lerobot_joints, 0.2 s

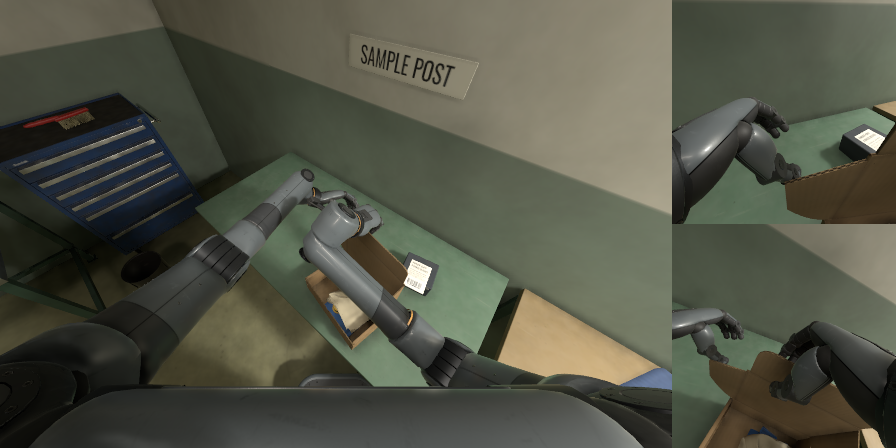R joints 14 3 -43 103 -34 -104 92, 520 -66 311, 23 3 -97, 60 -79 11, 34, tips 17 21 123, 26 71 125, 6 73 125, -15 71 121. L joints 49 9 -29 41 88 -52 -32, 654 -45 213, -27 -54 -80, -75 64 -18, 55, tips 16 -11 123, 27 -83 125, 6 -83 124, -16 -83 121. Torso joints 888. Base. Head 0 52. Camera 125 0 835, 61 0 -79, 0 -100 0
{"right_j1.pos": 14.1, "right_j2.pos": 2.7, "right_j3.pos": -43.2, "right_j4.pos": 102.7, "right_j5.pos": -34.4, "right_j6.pos": -104.4, "right_j7.pos": 92.4, "right_grip.pos": 36, "right_thumb_x.pos": 17.2, "right_thumb_y.pos": 21.3, "right_thumb_z.pos": 123.3, "right_index_x.pos": 25.7, "right_index_y.pos": 71.4, "right_index_z.pos": 124.9, "right_middle_x.pos": 5.6, "right_middle_y.pos": 73.1, "right_middle_z.pos": 124.5, "right_ring_x.pos": -14.8, "right_ring_y.pos": 71.3, "right_ring_z.pos": 121.0, "left_j1.pos": 49.4, "left_j2.pos": 9.4, "left_j3.pos": -29.2, "left_j4.pos": 41.4, "left_j5.pos": 88.2, "left_j6.pos": -52.5, "left_j7.pos": -31.6, "left_grip.pos": 57, "left_thumb_x.pos": 16.4, "left_thumb_y.pos": -11.0, "left_thumb_z.pos": 123.5, "left_index_x.pos": 26.8, "left_index_y.pos": -82.5, "left_index_z.pos": 124.7, "left_middle_x.pos": 5.6, "left_middle_y.pos": -82.6, "left_middle_z.pos": 124.3, "left_ring_x.pos": -15.8, "left_ring_y.pos": -82.8, "left_ring_z.pos": 120.8, "t1.pos": 887.7, "forward.pos": 0.0, "left.pos": 0.0, "turn_left.pos": 0.0, "pan.pos": 0.0, "tilt.pos": 52.1}

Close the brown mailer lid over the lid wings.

{"right_j1.pos": 14.1, "right_j2.pos": 2.7, "right_j3.pos": -43.3, "right_j4.pos": 102.7, "right_j5.pos": -34.4, "right_j6.pos": -104.4, "right_j7.pos": 92.4, "right_grip.pos": 33, "right_thumb_x.pos": 17.2, "right_thumb_y.pos": 23.8, "right_thumb_z.pos": 122.8, "right_index_x.pos": 25.7, "right_index_y.pos": 68.2, "right_index_z.pos": 124.4, "right_middle_x.pos": 5.6, "right_middle_y.pos": 71.0, "right_middle_z.pos": 124.0, "right_ring_x.pos": -14.4, "right_ring_y.pos": 68.1, "right_ring_z.pos": 121.0, "left_j1.pos": 49.4, "left_j2.pos": 9.4, "left_j3.pos": -29.2, "left_j4.pos": 41.3, "left_j5.pos": 88.2, "left_j6.pos": -52.5, "left_j7.pos": -31.6, "left_grip.pos": 57, "left_thumb_x.pos": 16.5, "left_thumb_y.pos": -11.0, "left_thumb_z.pos": 123.5, "left_index_x.pos": 26.4, "left_index_y.pos": -82.8, "left_index_z.pos": 124.7, "left_middle_x.pos": 5.6, "left_middle_y.pos": -82.7, "left_middle_z.pos": 124.3, "left_ring_x.pos": -15.8, "left_ring_y.pos": -83.2, "left_ring_z.pos": 120.8, "t1.pos": 887.7, "forward.pos": 0.0, "left.pos": 0.0, "turn_left.pos": 0.0, "pan.pos": 0.1, "tilt.pos": 52.1}
